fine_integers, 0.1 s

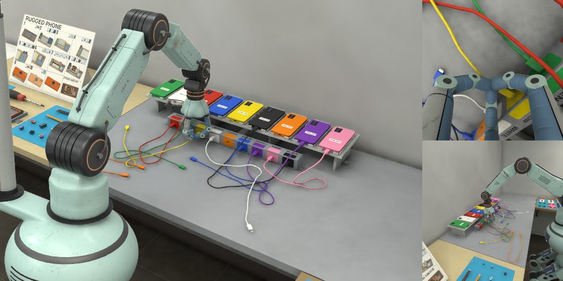R 520 0 22, -13 -3 -99, 99 -7 -13, 0, tips 0 -9 131, 7 1 131, -7 2 132. Base. Camera -874 -842 1019, 74 41 -53, 48 -87 0
51988,19,2221,-22458,-20929,1743,0,0,-880,13088,694,150,13145,-719,167,13174,0,0,0

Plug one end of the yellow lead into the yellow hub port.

52405,78,2277,-22461,-20934,1733,0,0,-760,13019,198,162,12909,-230,114,12882,16,-4,-2
